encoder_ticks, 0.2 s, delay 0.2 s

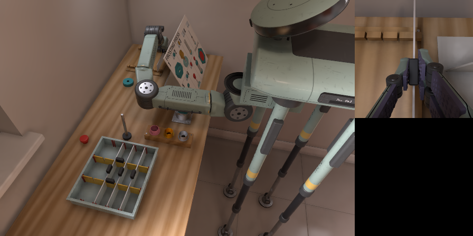R joints -13 90 78 96 84 62 7, 661 -458 87, 0 -64 -77, -100 0 0, 11. Torso joints 601. Base. Camera 289 761 910, 16 -65 -74, -97 -24 0
1904,3077,2940,3137,2998,2756,2131,11,601,0,0,2048

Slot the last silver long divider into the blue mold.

1918,3113,2892,3112,2964,2802,2128,0,601,0,0,2048
